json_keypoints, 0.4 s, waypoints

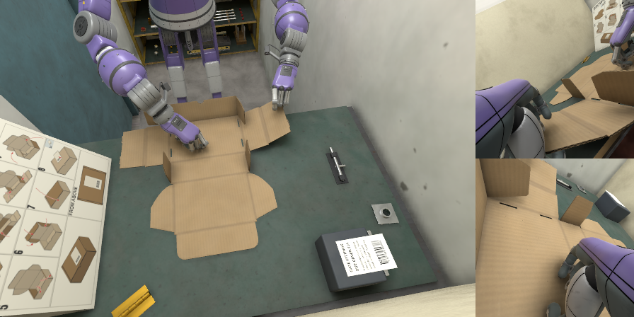R 566 -19 861, 0 0 -100, 58 81 0, 23, tips 14 21 105, 17 74 106, 6 44 72, -10 41 64. L 509 270 920, 42 -18 -89, -82 35 -45, 28, tips 16 -17 107, 16 -77 108, 6 -43 74, -10 -41 66. Base. Camera 1073 72 1557, -52 6 -85, 16 99 -3
{"right": {"points": [565.7, -18.6, 981.0, 552.9, -36.7, 861.1, 578.2, -1.4, 860.9], "thumb": [14.2, 20.7, 105.2], "index": [16.6, 74.3, 105.5], "middle": [5.9, 43.9, 72.1], "ring": [-10.1, 40.6, 64.2]}, "left": {"points": [459.0, 291.5, 1027.2, 489.7, 278.9, 909.4, 528.9, 262.0, 931.2], "thumb": [16.3, -17.1, 106.6], "index": [16.1, -76.5, 107.7], "middle": [6.3, -43.5, 74.1], "ring": [-9.7, -40.5, 65.9]}, "base": [0.0, 0.0, 0.000]}

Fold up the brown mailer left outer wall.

{"right": {"points": [561.4, -20.2, 967.0, 546.4, -40.2, 847.3, 573.4, -2.4, 846.6], "thumb": [16.1, 18.7, 106.1], "index": [15.9, 75.6, 107.4], "middle": [6.0, 44.0, 71.6], "ring": [-10.1, 40.9, 64.2]}, "left": {"points": [463.0, 252.8, 1084.8, 491.9, 232.3, 967.7, 525.6, 207.6, 989.9], "thumb": [16.1, -17.9, 106.4], "index": [15.8, -76.0, 107.7], "middle": [6.3, -43.5, 74.2], "ring": [-9.6, -40.6, 65.3]}, "base": [0.2, -0.1, 0.000]}
